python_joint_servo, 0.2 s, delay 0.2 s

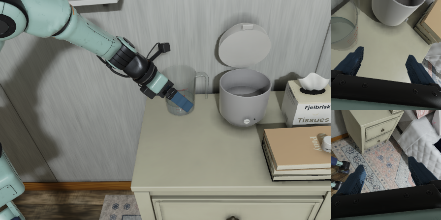R joints -28 3 -16 97 29 63 61, 346 -38 396, 11 74 -67, 87 25 42, 94. L joints 0 26 -82 117 106 32 101, 144 644 151, 32 52 -79, 94 -27 20, 94. Torso joints 247. Camera 624 232 645, -61 46 -64, 66 75 -10
right.servo_j([-0.490, 0.057, -0.273, 1.687, 0.502, 1.093, 1.060])
right.gripper.move(0.094)
left.servo_j([0.004, 0.451, -1.423, 2.048, 1.857, 0.557, 1.759])
left.gripper.move(0.094)
torso.move(0.247)

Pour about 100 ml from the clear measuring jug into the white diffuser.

right.servo_j([-0.489, 0.057, -0.273, 1.689, 0.503, 1.093, 1.058])
left.servo_j([-0.186, 0.715, -1.675, 2.096, 2.144, 0.365, 1.753])
